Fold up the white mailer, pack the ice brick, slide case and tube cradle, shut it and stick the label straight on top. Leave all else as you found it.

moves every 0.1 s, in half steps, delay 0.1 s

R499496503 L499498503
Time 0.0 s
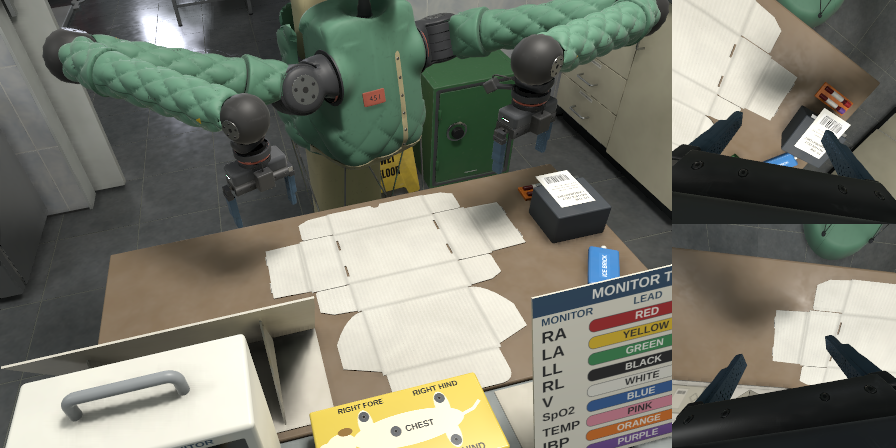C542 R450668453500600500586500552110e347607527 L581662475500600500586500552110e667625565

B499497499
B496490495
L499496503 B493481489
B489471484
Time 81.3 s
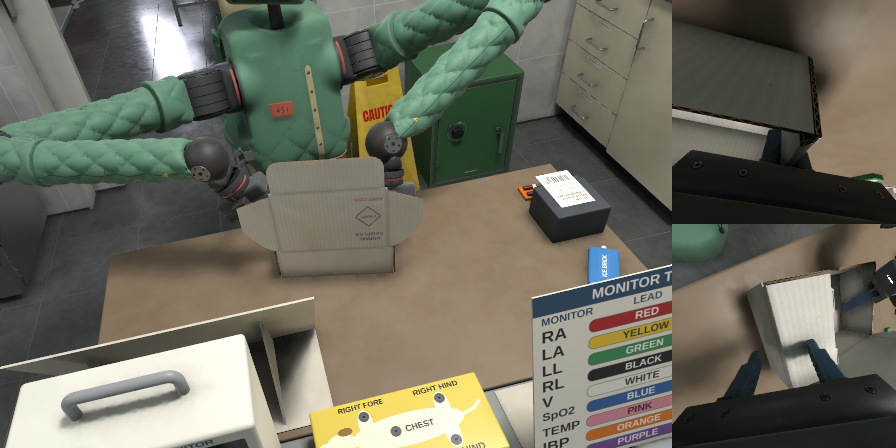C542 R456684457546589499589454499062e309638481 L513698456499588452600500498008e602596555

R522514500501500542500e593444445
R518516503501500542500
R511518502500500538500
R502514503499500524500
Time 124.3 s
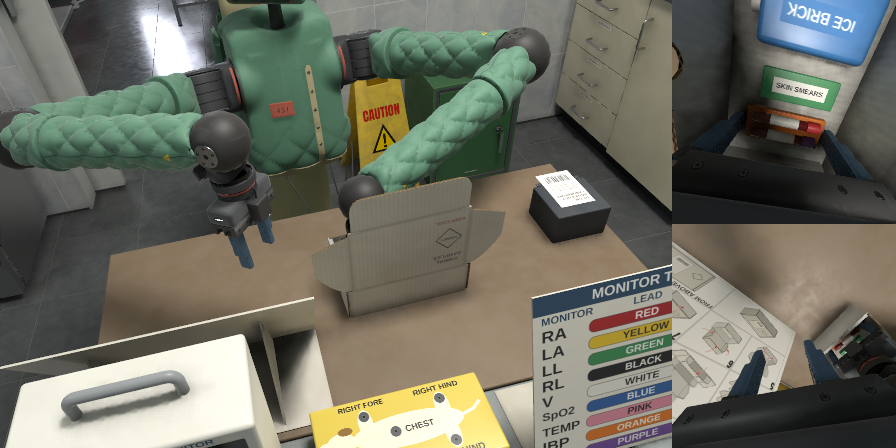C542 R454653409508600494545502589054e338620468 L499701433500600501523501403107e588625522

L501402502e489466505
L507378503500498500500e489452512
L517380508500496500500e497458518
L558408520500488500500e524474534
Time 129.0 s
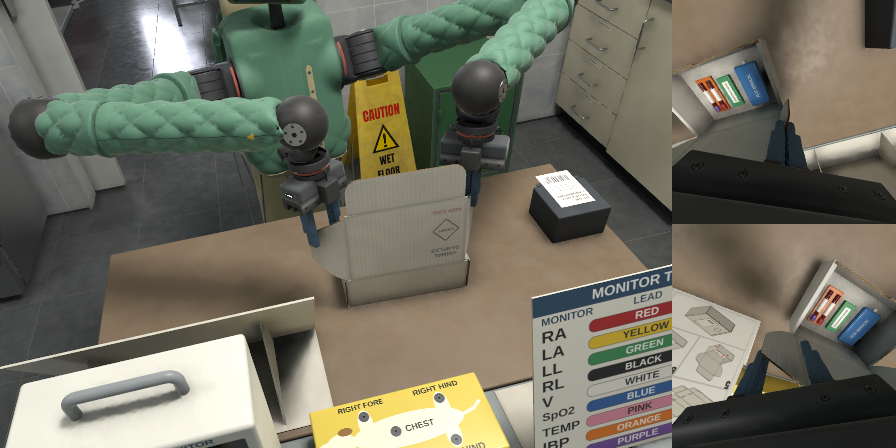C542 R483659425509598480574507567043e355611465 L547659440500597478596494474002e612605562

R515516538476556482497e506486506 L470516527472444504500e503486519
R515518535474554478500e507488503 L470520524470446505500e503488515
R515522535472554475497e513488501 L467524523467446507500e499488510
R517526534470550472500 L468528521464450507500
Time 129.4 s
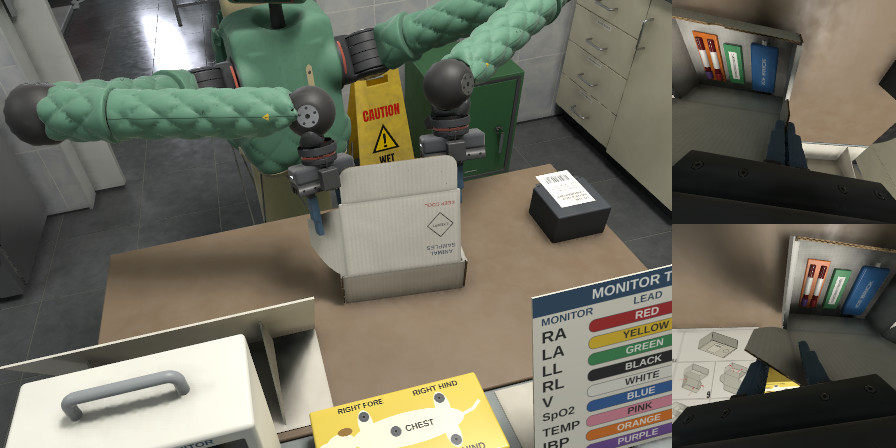C542 R485662431511592461593504536038e354608466 L543662445506591460599498510002e614602567

R515530531468544473497 L470530519462458508500
R510538527464526478500 L475536521462476500500
R510554527460508485500 L481552522457494489500
R509568521457504485500e522522483 L486564523461504484500e512534492
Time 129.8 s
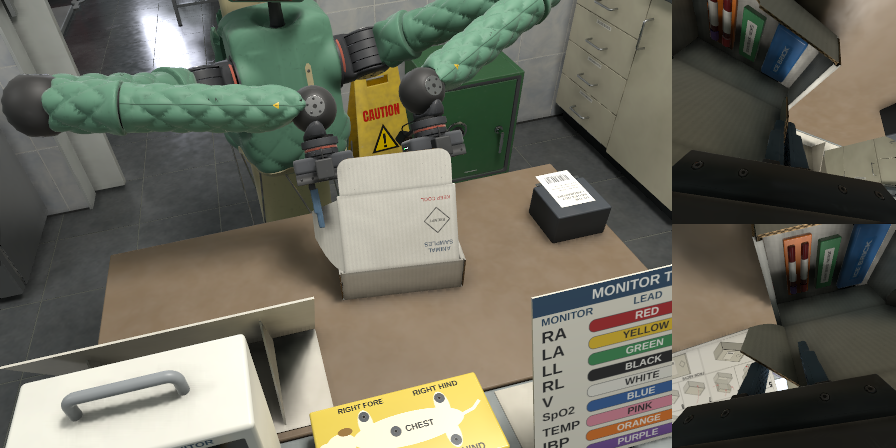C542 R486664437514577438599495515040e354605468 L539665448516575436593511535004e616602572

R510580512460506485507e531528478 L490568518470506483500
R504502495503500501510e503504498 L505496490512500504500
L508484483525498510500e487484491
R497500488507502503497
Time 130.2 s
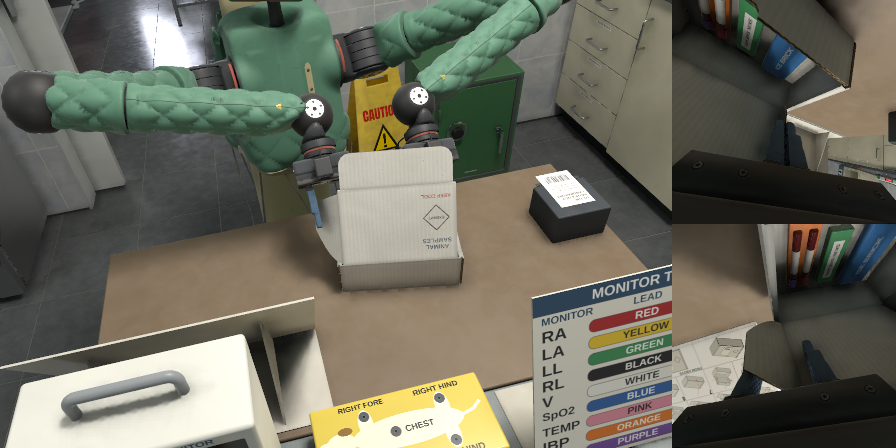C542 R486669440516569429598495517050e354604468 L539667450516567427593514534002e619606574

hold
R490468506501500497497
R497492509
R499496503499500498497
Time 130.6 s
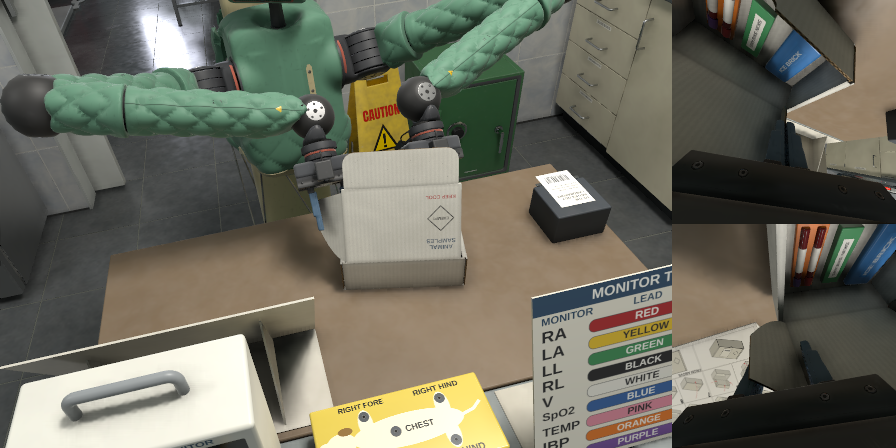C542 R486667438516571431598495517045e354604468 L539667449516569430593513534002e619604575

hold
R500500500500502500528
hold
hold
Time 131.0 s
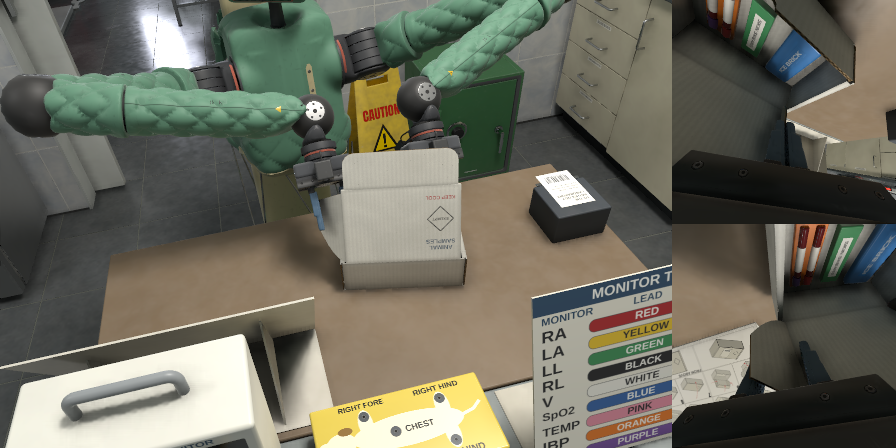C542 R486667438515571431598495516053e353604468 L539667449516570430593513534002e619604574

hold
hold
R497492507
R494484516
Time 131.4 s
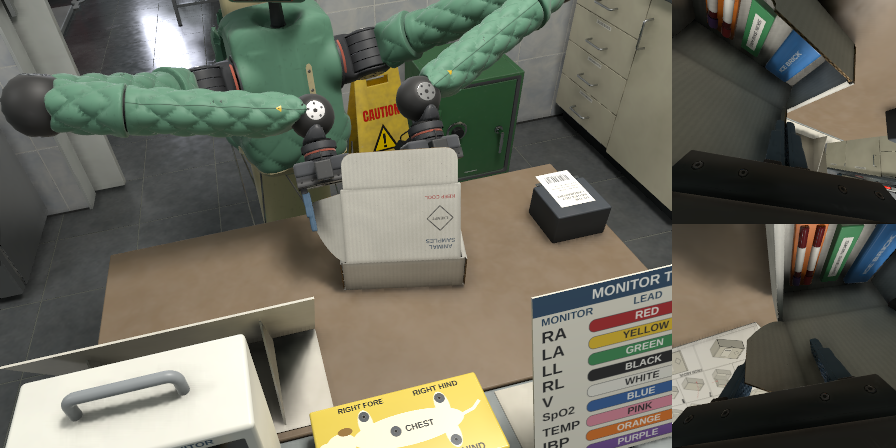C542 R486667438515571431599495516071e354604468 L539667449516570430593513534002e619604574

R492468531
R489456543
R468452542
R441454538e445492528
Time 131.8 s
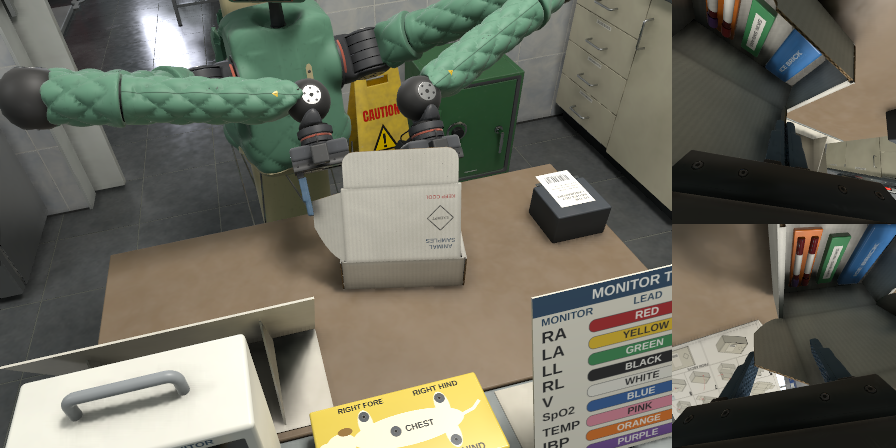C542 R483659446515570431599495516070e350601471 L539667449516570430593513534002e619604574

R445468526500500500500
R474486512
hold
hold
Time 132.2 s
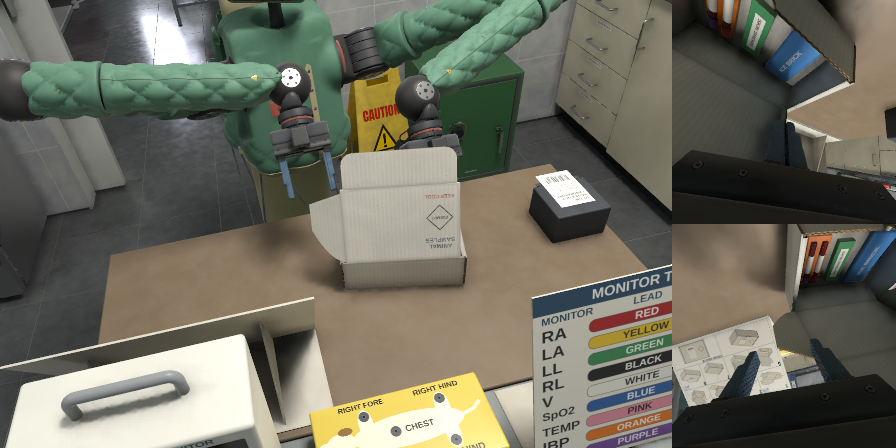C542 R476655449516570431598494517070e343600475 L539667449517570430593512534002e618604574

hold
hold
R495496503
R495496503
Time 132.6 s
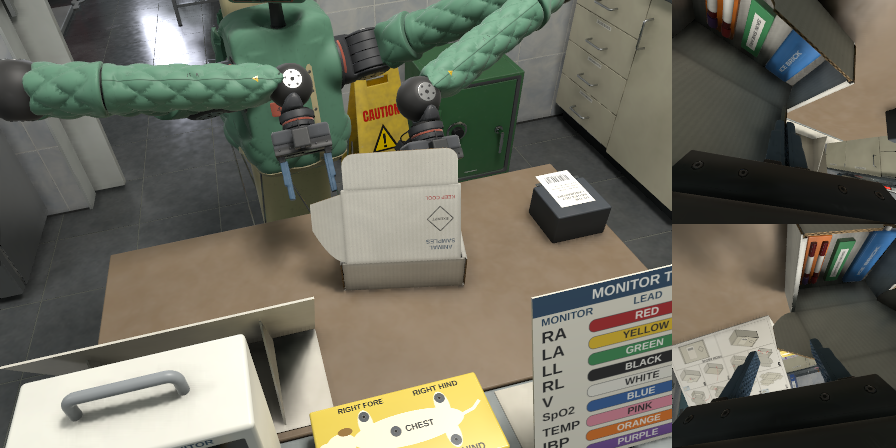C542 R476655449515570431599495516070e343600475 L539667449516570430593513534002e618604574

hold
hold
R502496496511472524466
R506494491521444548500
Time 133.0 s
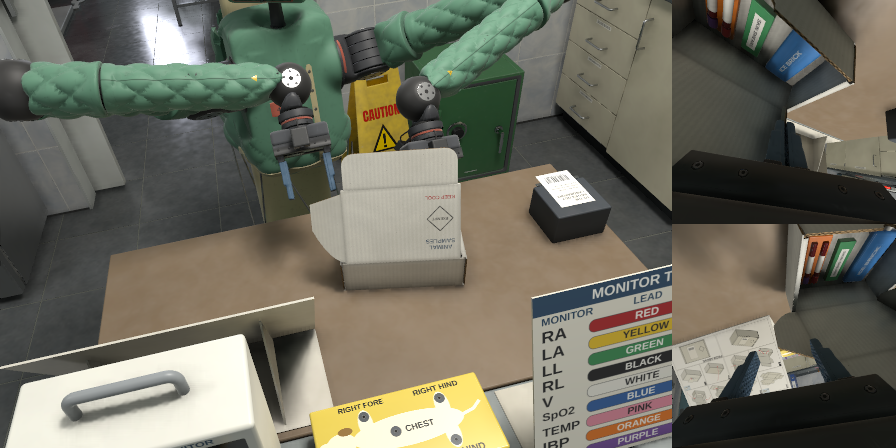C542 R475655449515571431598496518070e343600475 L539667449516570430593513534002e618604574

R508492490527432557500
R506494491527432557500e527494490
R504502488522432553500
R503512486517434546500
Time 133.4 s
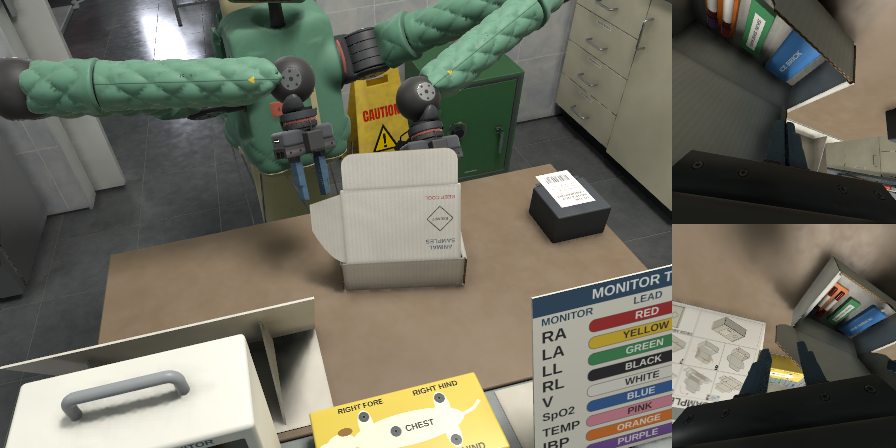C542 R477654446511588453574524563036e344599475 L539667449516570430593513534002e618604574

R502528485511442536500
R501536483502456522500e518524479
R501526490500472512500
hold
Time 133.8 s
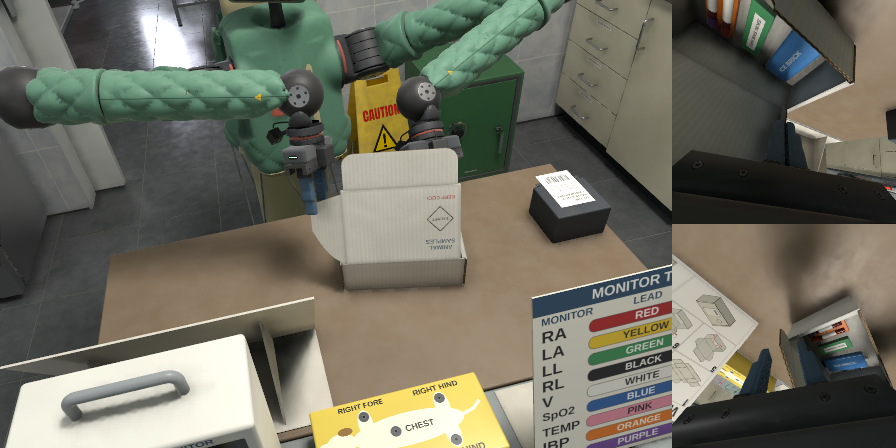C542 R478661443507592462539533586036e348602471 L539667449516570430593513534002e618604574

hold
hold
R498498501499500498464
hold
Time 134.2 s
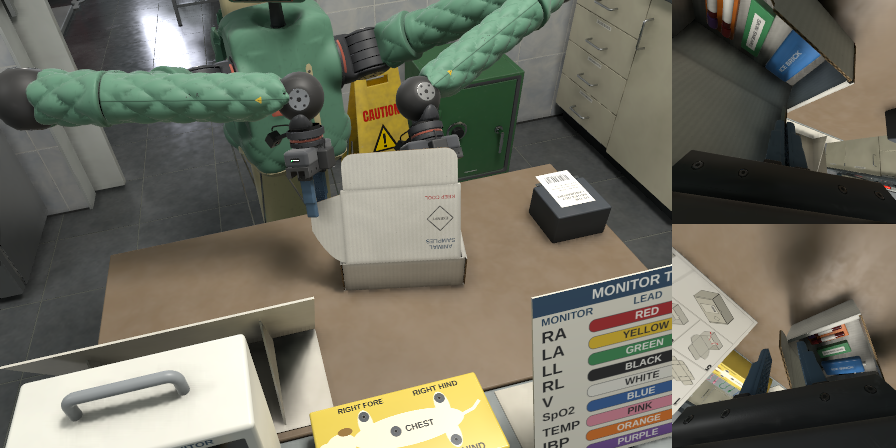C542 R478661443507592462536533587036e348602471 L539667449516570430593513534002e618604574

hold
hold
hold
hold
hold
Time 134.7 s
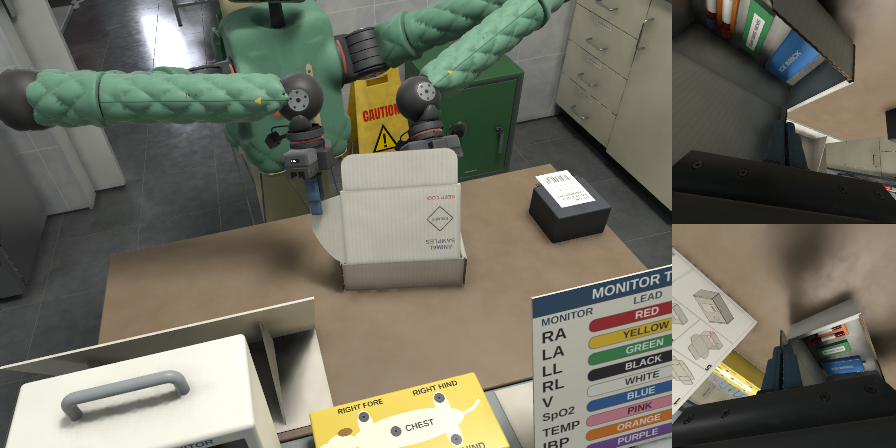C542 R478661443507592462536533587002e348603471 L539667449516570430593513534002e618604574

hold
R502494499511518495500 L501490494509504496500
R505490497521536489500 L506484487522510493500
R509490496526552485500e525506487 L508480483526514493500
R514490500526560485500e531498489 L509482485526516493500
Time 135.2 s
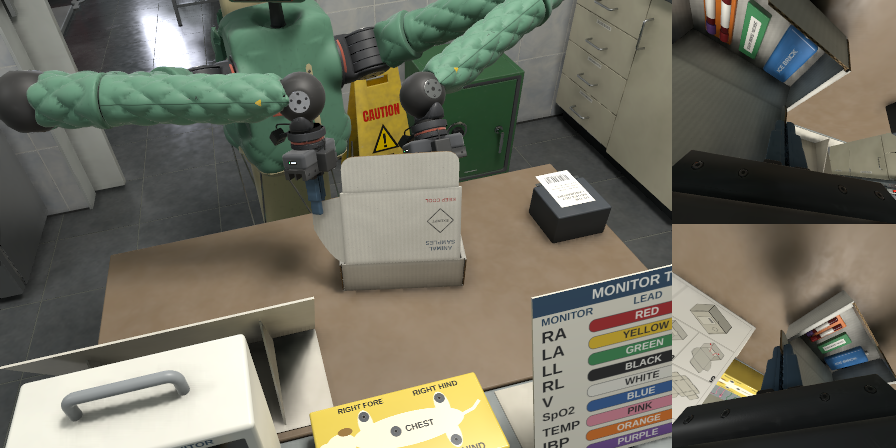C542 R479660442506596472556520580002e350603470 L540665447513578439596507529002e617601573

R519488504522568486500e537492491 L509480487522516493500
R523490509514572489500e541488493 L507482493515514493500
R526492514502572489500e542478499 L506488501502510496500
R527494520494572490500e545468504 L505492508492508495500
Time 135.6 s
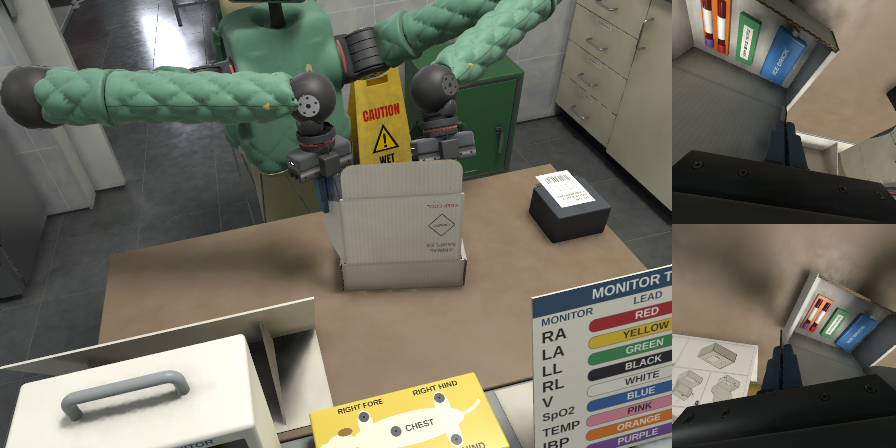C542 R483659443504598481587506550002e355601469 L541663445510584447598501520002e615600571

R526498522482562490500 L504498514482506497500
R524506518475554490500 L504506517475502497500
R520514509471544488500 L501516516472498497500e516520514
R513516499471534488500 L497518514473494496500
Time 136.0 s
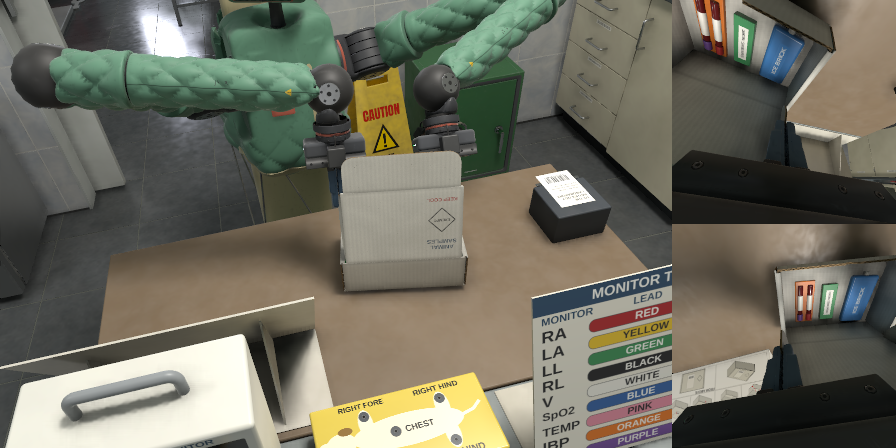C542 R489660446501594467600502508002e362593472 L542664447508576435599503516002e619603576

R504516488474520488500 L491516508475490495500
R498514482475508490500e512496500 L489516505476486496500
R495514477477496493500 L488516503479484497500
R493512478477490498500 L488514503481484496500
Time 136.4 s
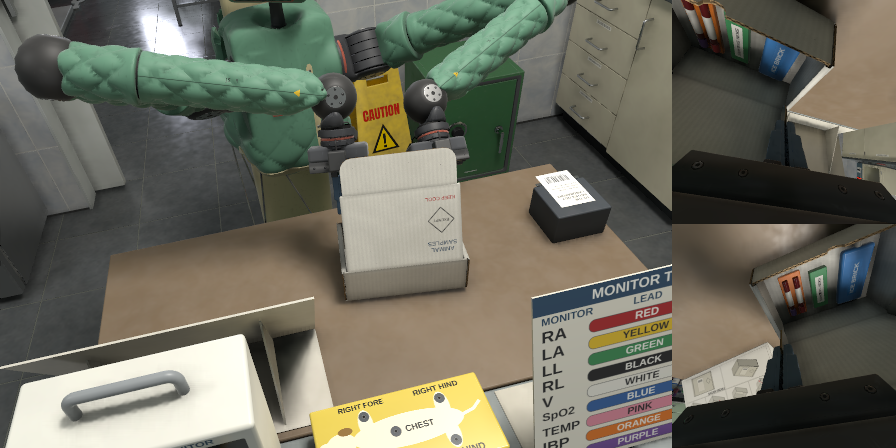C542 R490664443503587451600494497002e365590473 L541668448514563423597506523002e621607577

R490512478480486499500 L488512500482484495500
R490510478483486499500 L488510500485486495500
R491508479486490497500 L488508500488486496500
R492506484489492498500 L490506499491490497500e482500464
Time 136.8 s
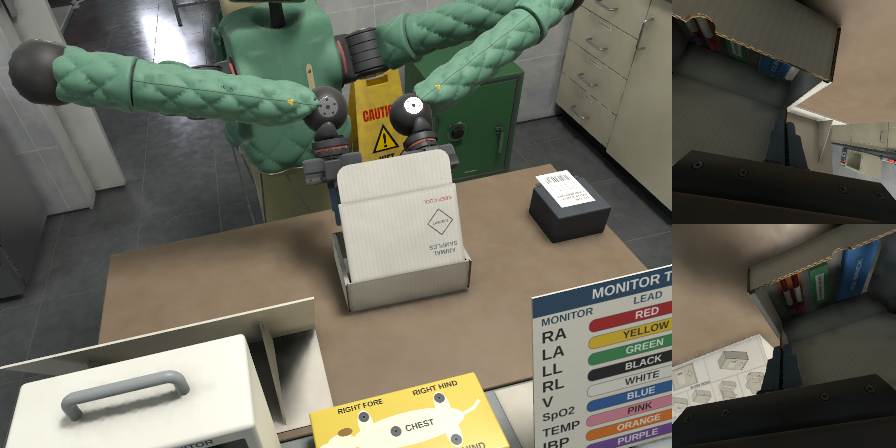C542 R489667438511580441599493508002e360592473 L539671448524552418594508533002e620610570

R495510492492496498500 L494508502493492497500e486502471
R496512498492498498500 L497510502495496496500
L499508503
L499502503
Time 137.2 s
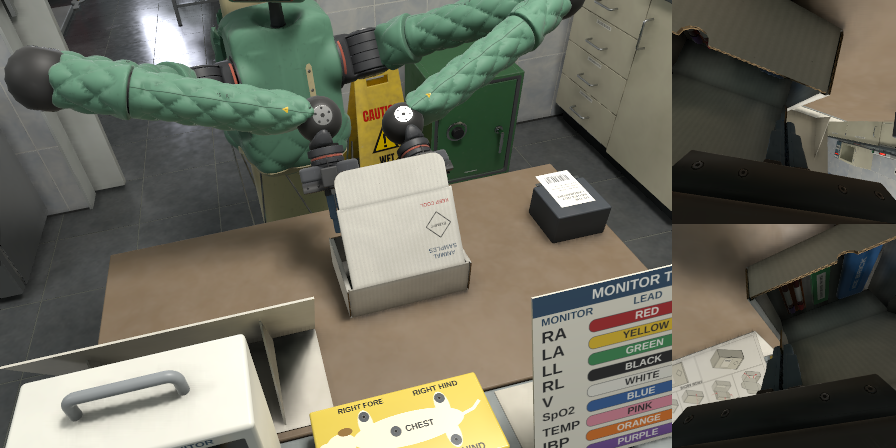C542 R488669437514577438599492512002e359594472 L538673448527548416593508535002e619610568

hold
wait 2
R498498501 L498498501
L497498499
R499500498 L494498499
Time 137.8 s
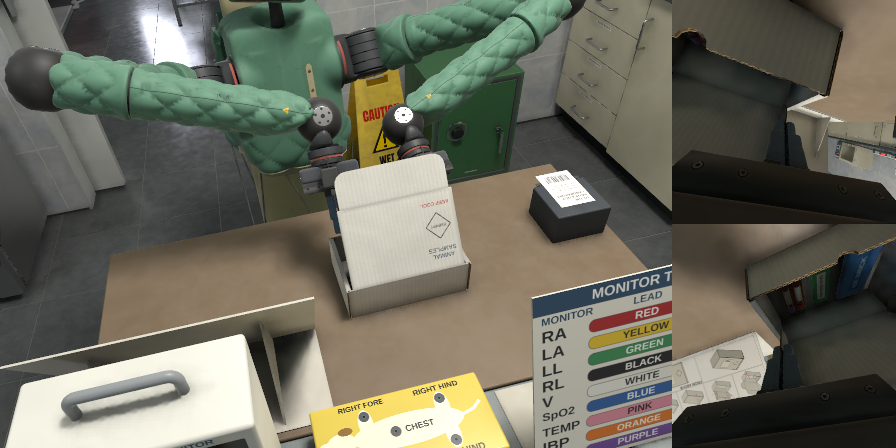C542 R488670437513577438599492512002e359594472 L538674448527548416593508535002e619611568

hold
R498498501
hold
L497498502
R498500501497500499500 L497500502501500497511
R498506504490500499500 L498506504492500495500
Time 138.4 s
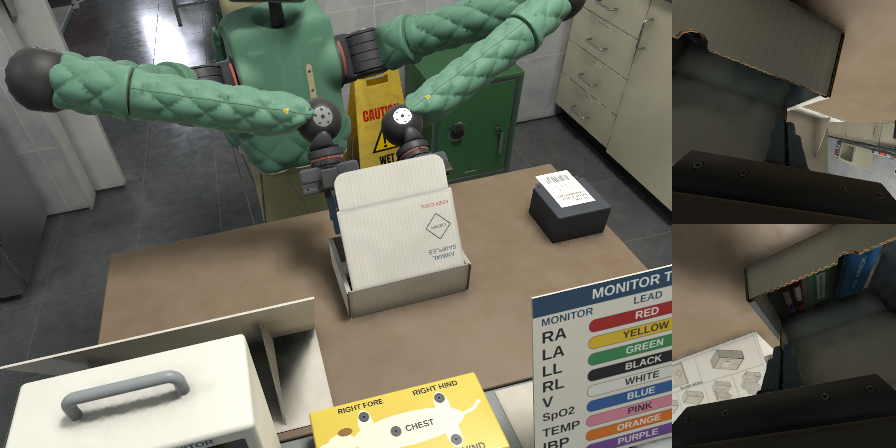C542 R488670436513577437599492511002e359594472 L538674448528548416593508535002e619611567

R498512508483500496500e516502495 L497512507487500494500
R497516509481502496500 L497514507484498494500
R497514509482500497500 L497512507483500496500e501524483
R495514508482498497500 L497510507489502498500
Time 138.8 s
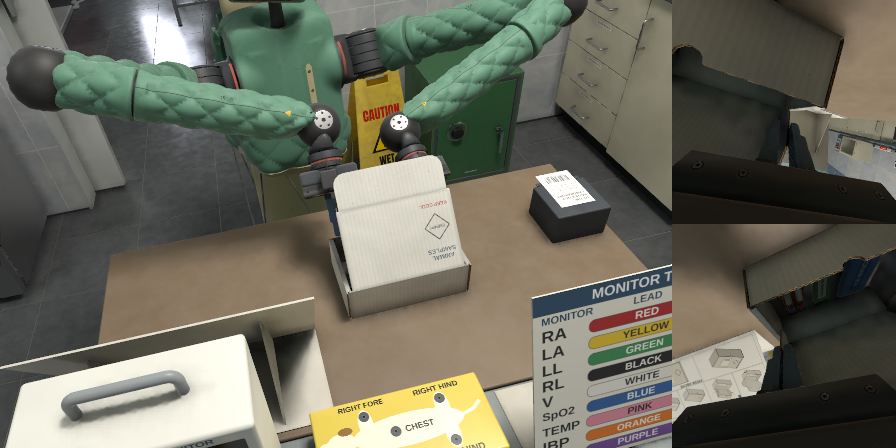C542 R488672437514570430599491512002e360594472 L537676448529540413593508535013e619614565

R495512508485498498500 L497506507499504498500
R497512507485498498500 L497500507508506502500
R497512507487498499500 L495498508515506505500
R497512507487498499500 L495496508519506504500
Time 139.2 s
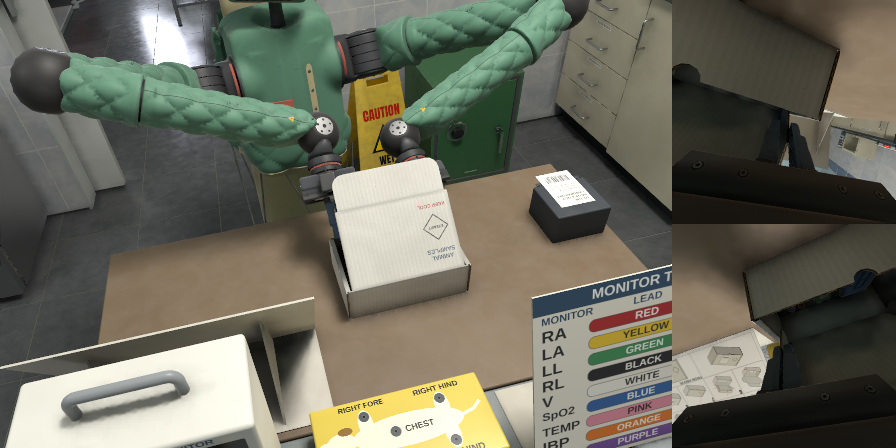C542 R488675438516561423599491514002e362595471 L537678450527538412594509532013e620616566

R496512505486498497500e518510491 L494496506519506504500
R496512505486498497500 L496500505514506503500
R498510504486500497500 L496502505
R498506504 L496502505
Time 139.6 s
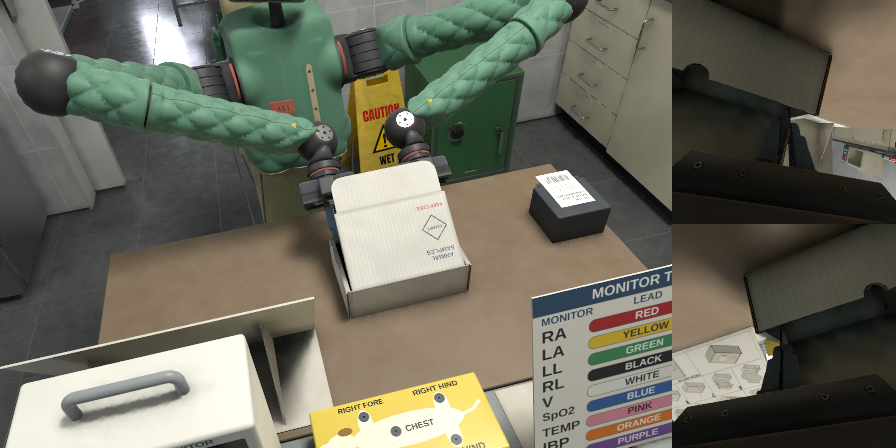C542 R487678439518552416598492516002e365596469 L537679451522550416595508529013e621613569

R499502503
hold
hold
L498496501500500500540
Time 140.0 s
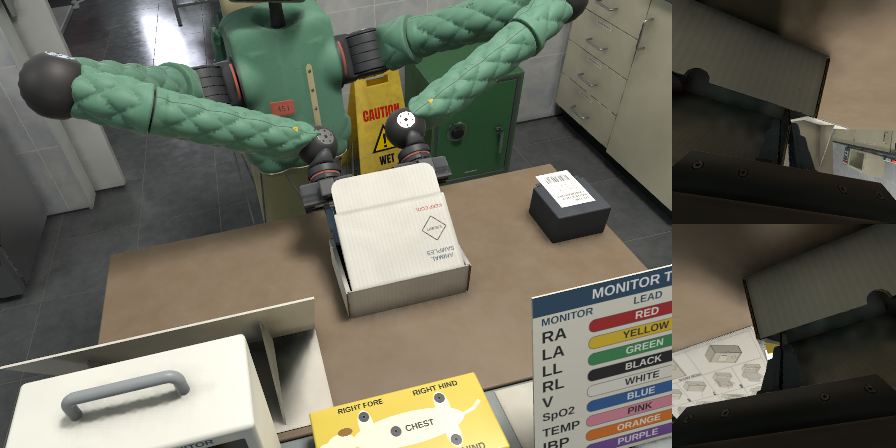C542 R487679439518550415598492516002e365596469 L536679451522550416595508529013e621613569

L498496501500500500540e496498493
L498496501500500500540
L498498501500500500537
L498498501
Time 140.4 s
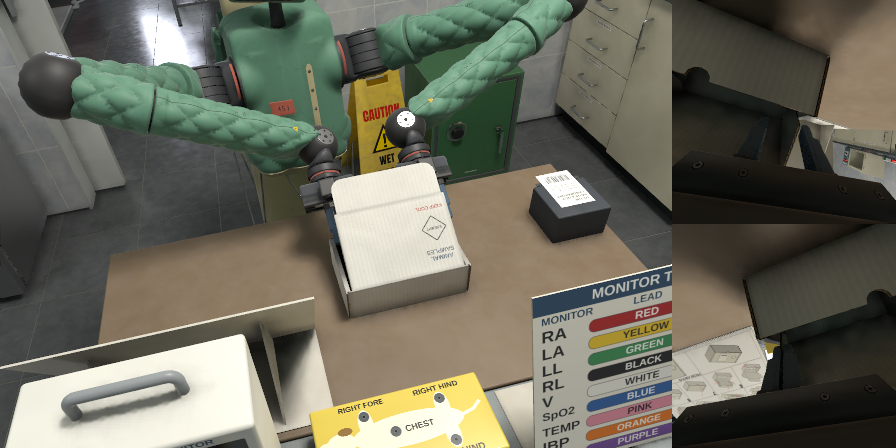C542 R487679439518550415598492516002e365596469 L536679451521550416595508529053e620613569

hold
hold
hold
hold
L496486519
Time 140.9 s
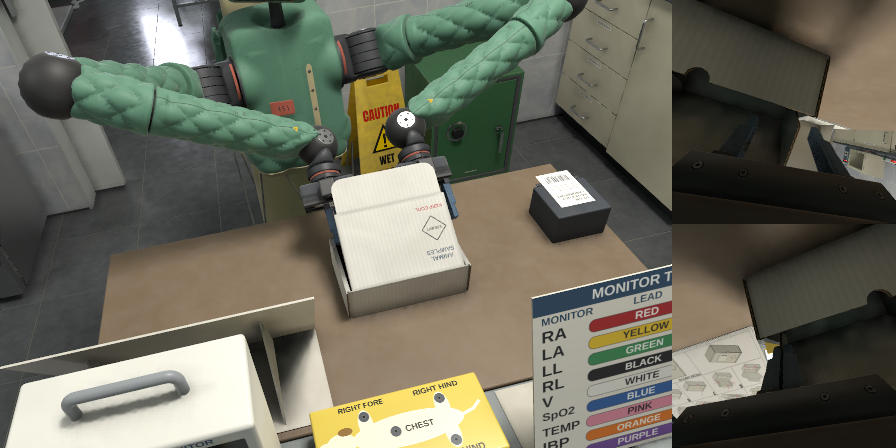C542 R487679439518550415598492516002e365596469 L536679451521550416595508529069e621613569

L494470546
L522464557e525498558
L569472544e542514587
L593480516507514500500e549526606
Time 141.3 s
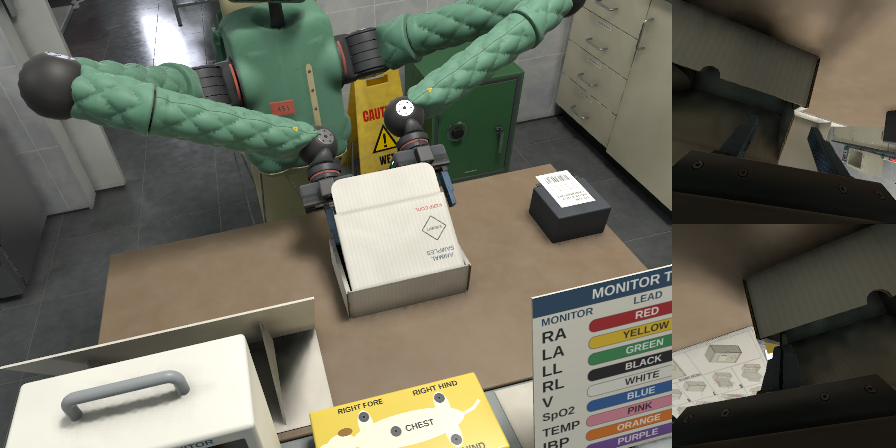C542 R487679439518550415598492516002e365596469 L539674459521550416595508529069e626612582

L586484485519536504500e541524602
L552486467526548507500e519506564
L516488461523546507500e497484518
L496492460522544505500
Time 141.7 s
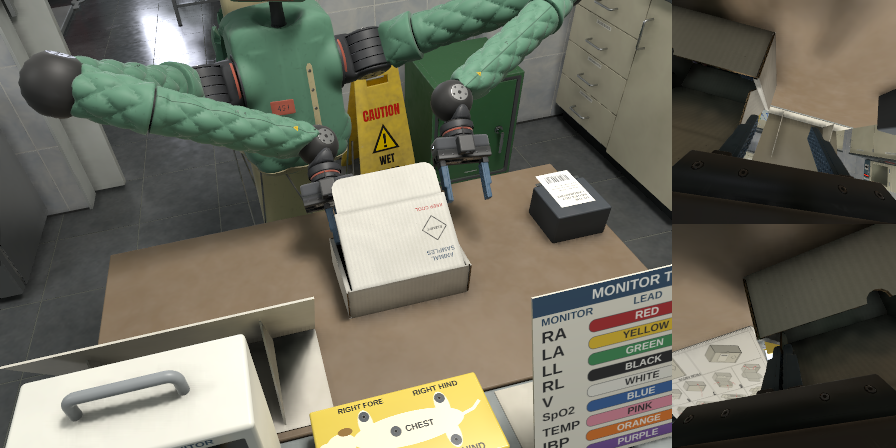C542 R487679440518550415598492516002e365596469 L554672457503560420599508509069e631615596

L490492462522542505500e491498468
L492492462521542508500e506544454
L495494463523544507500e512570440
L496494464523546507500e502564430
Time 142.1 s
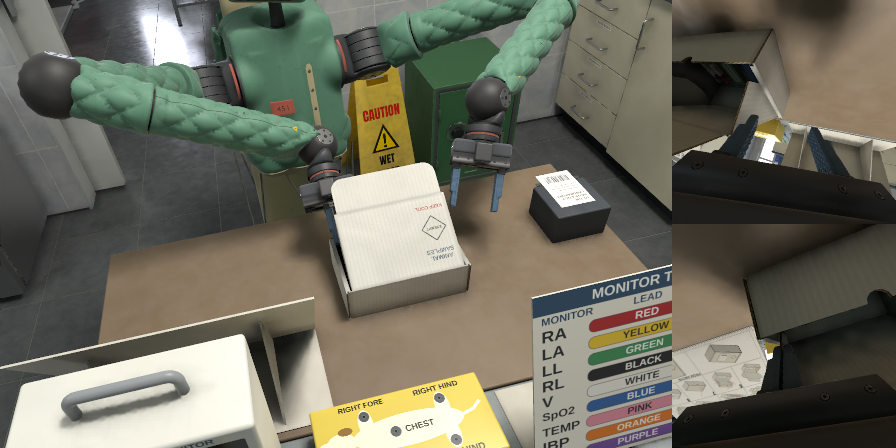C542 R487679439518550415598492516002e365596469 L553671448477571434597513480069e630615593

L492492465523548507500
L491490460526552507500
L493488448534564509500
L493486441541576512500e431536333
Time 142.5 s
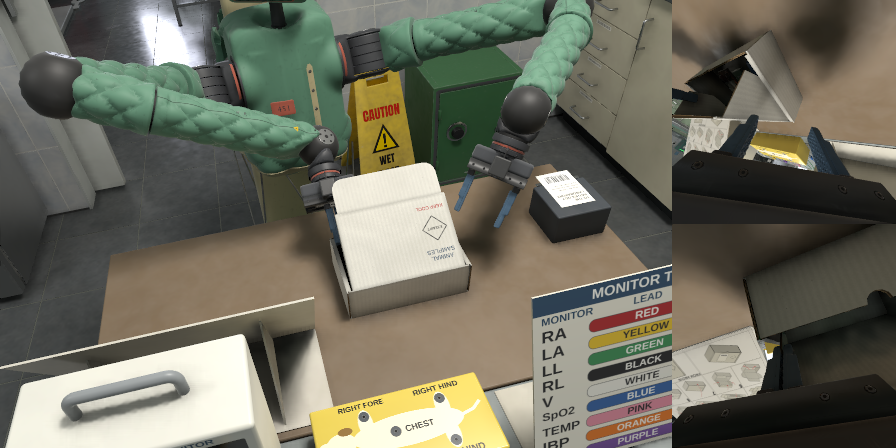C542 R487679440518550415598492516002e365596469 L553670440455579459585524452069e629626578

L494486442538576511500e412528329
L498484449535570511500e397526336
L490486452534566509500e381546329
L466492455528556506500e376560340
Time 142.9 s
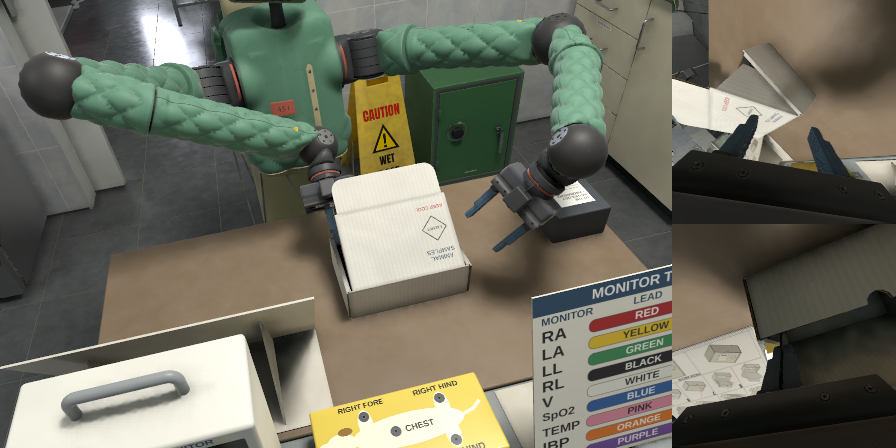C542 R487679439518550415598492516002e365596469 L553667427439577516543550425069e608633539

L446502456527552504500
L420512468518536503500
L390520480509516499500e413522427
L385528495e446530454
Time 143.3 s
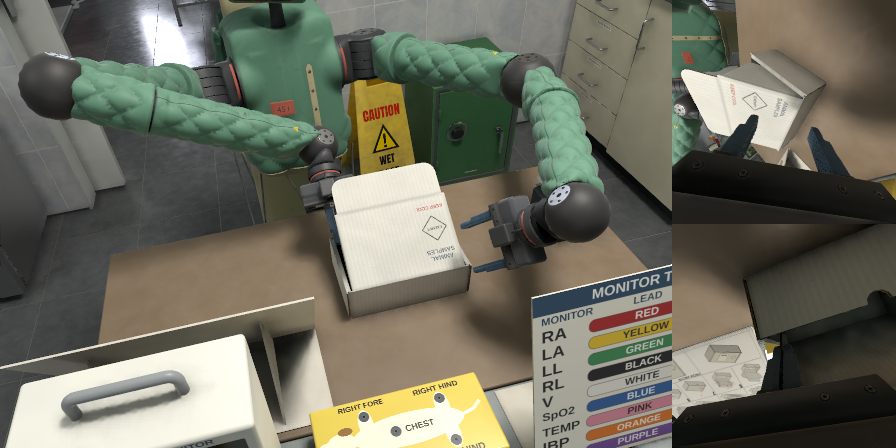C542 R487679439518550415598492516002e366596469 L544668418445570545517563424069e591640520

L395532503
L426538514
L447538525
L471530528
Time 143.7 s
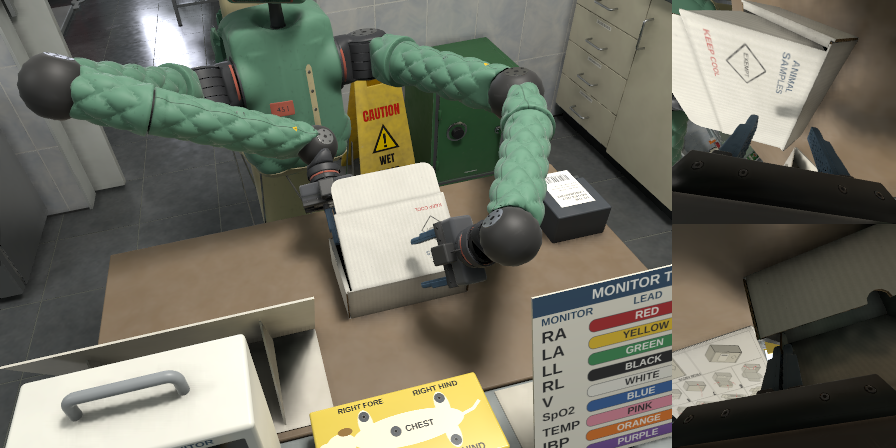C542 R487679439518550415598492516002e365596469 L522675418447570547516563424069e586644515

L485520529
L496508519
L499502510
hold
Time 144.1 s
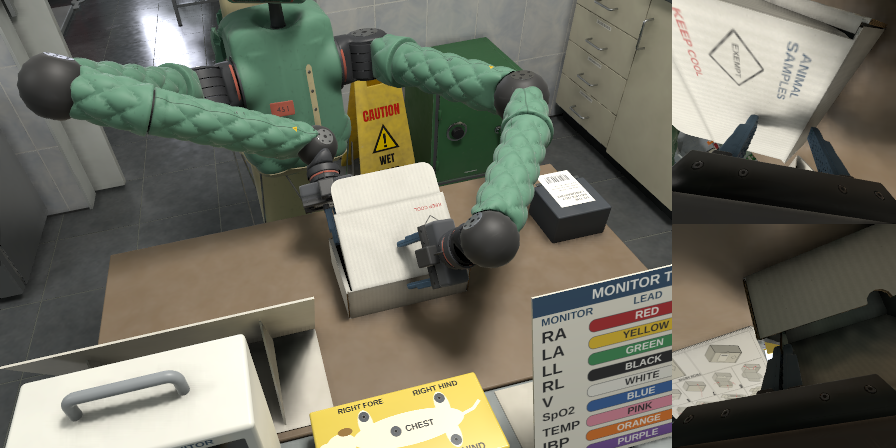C542 R487679440519550415598492517002e365596469 L518680423446570547517563424069e590647517

hold
R500498500500500500522
hold
hold
hold
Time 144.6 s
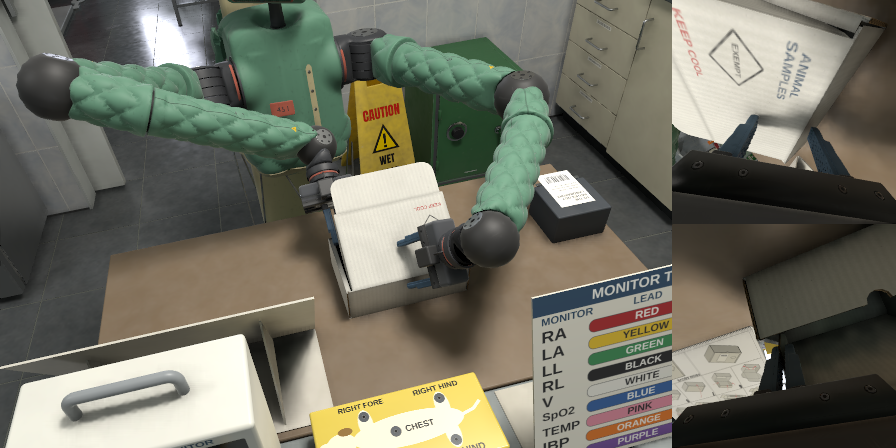C542 R487679439519550415598492517017e365596469 L518680423446570547517563425069e590647517

hold
hold
R499490513
R493472540501500502500e503486508
R490452570505498504500e499468520
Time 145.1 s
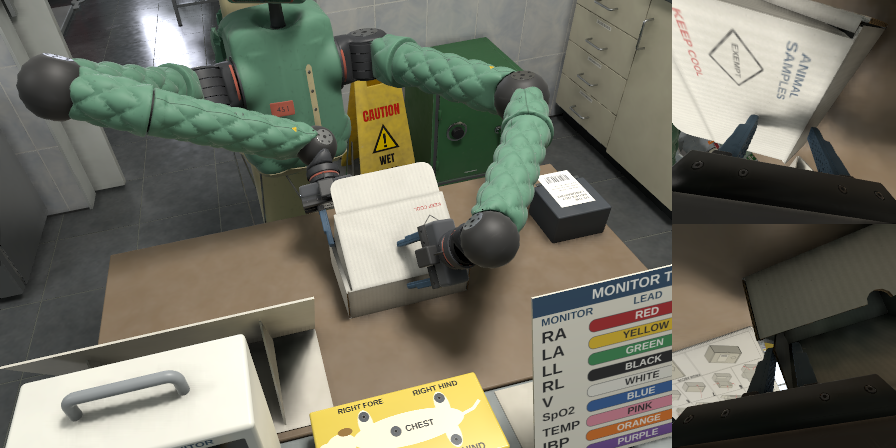C542 R487679440519550415598491517024e365596469 L518680423446570547517564425070e590647517

R499430591514496510500e494448532
R508418594523494514500e499444539
R525416586527492516500e509448537
R544422569526492514500e529458527
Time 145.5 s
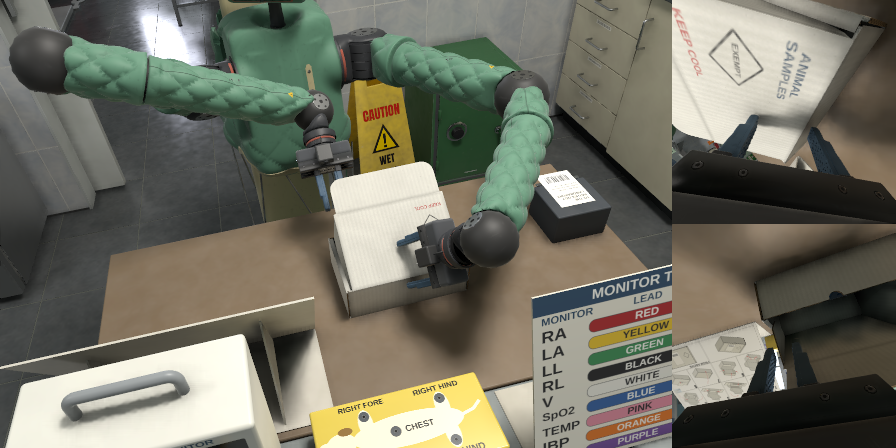C542 R486667456518558421598496519024e363585477 L518680423446570547517563425069e590647517

R575440535523496509500e564474507
R596458505519498507500e586490490
R591478487514500503500e582504480
R566492484508500502500e561512480
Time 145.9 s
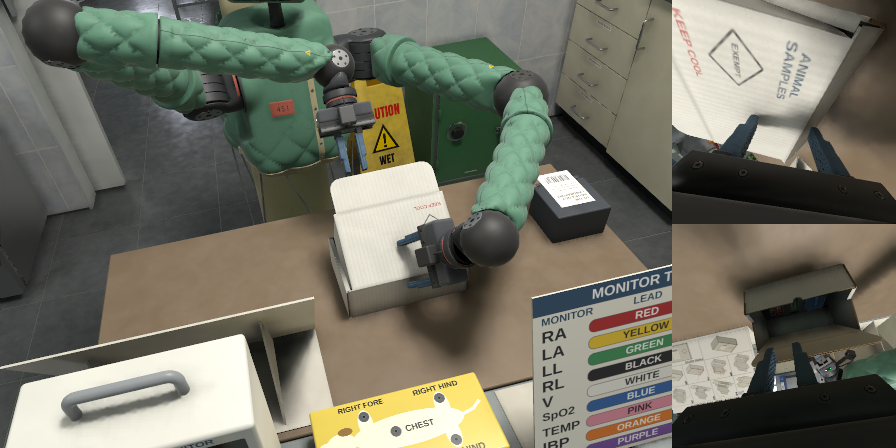C542 R500654465515572432598500522024e374577481 L518680423446570547517563425070e589647517

R531496492e535512485
R507496500e512510490
Re505512490
R498498501
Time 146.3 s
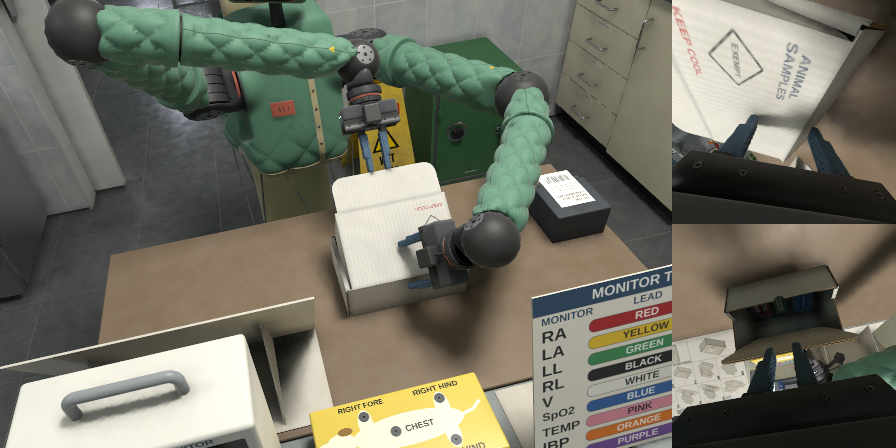C542 R509653463514574435598501522024e381577480 L518680423446570547517564425069e590647517

hold
R500500500
R500506500
R502514499
R501524502
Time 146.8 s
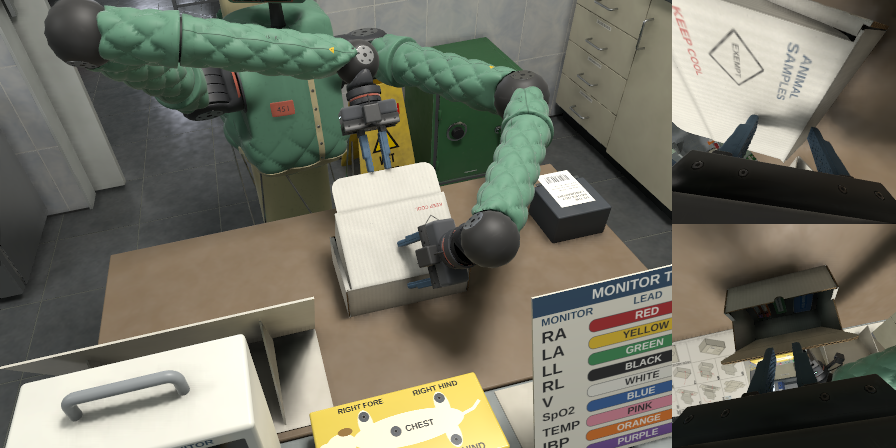C542 R509654463514574434598501522024e381577480 L518680423446570547517563424069e590647517

R498528504
R496532505497500499500e515514486
R498536504493500497500e520512487
R500540500489500498500
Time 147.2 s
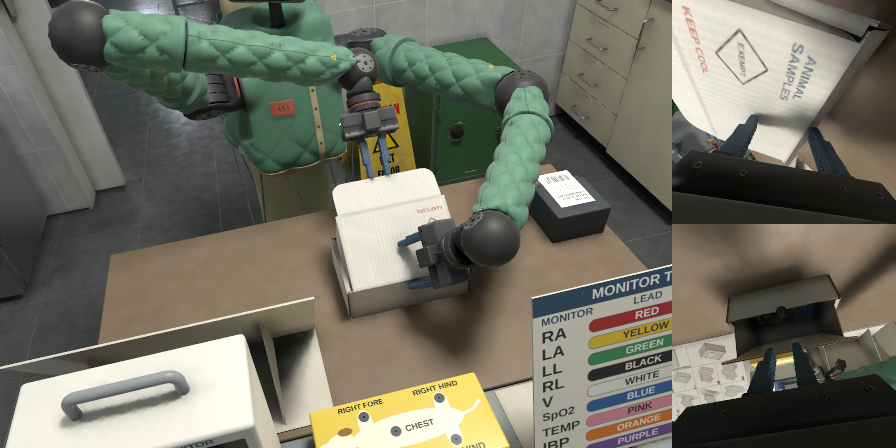C542 R508659464514573433598501522024e383578478 L518680423446571546517563424070e590647517

R500544496486500497500
R501546487486500497500
R501546483486500497500
R503540479488500496500e526524481
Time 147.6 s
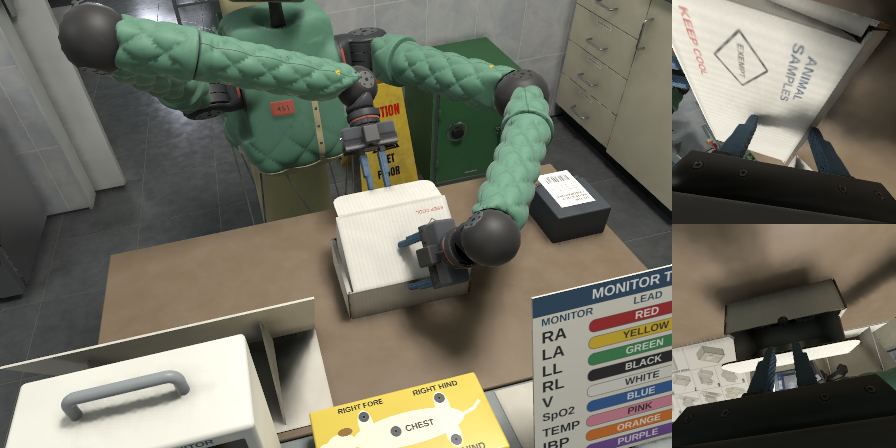C542 R509668464516567427598501522024e387580477 L518680423446571546517562424070e590647517

R502538477489500498500
R504532476492500498500 L495500508500502500500
R503528475 L495500508
R503522472 L495500508500502500500
